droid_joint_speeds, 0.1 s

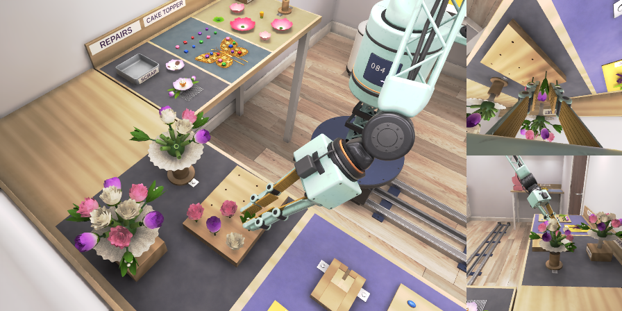R joints -14 51 96 96 -37 -50, 1011 35 96, 52 -48 -70, 68 73 0, 26. Torso joints 150. Camera 1332 248 778, -49 -41 -77, -64 77 -1

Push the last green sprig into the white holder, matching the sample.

[0.00, 0.00, 0.00, 0.00, 0.00, 0.00, 0.91, 0.000]
